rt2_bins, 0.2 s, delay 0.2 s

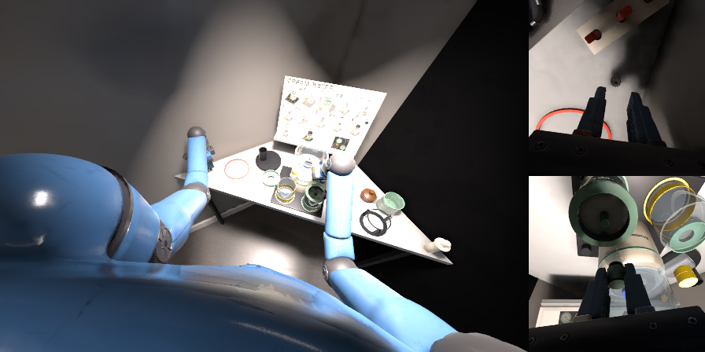R 560 -62 1000, 38 14 -92, -34 94 0, 23. L 565 496 856, 5 2 -100, 71 70 5, 30. Base. Camera 97 23 1625, 53 18 -83, 32 -95 0

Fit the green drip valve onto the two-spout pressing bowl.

0 129 129 119 128 128 128 254 128 128 115 128 128 128 174 128 128 128
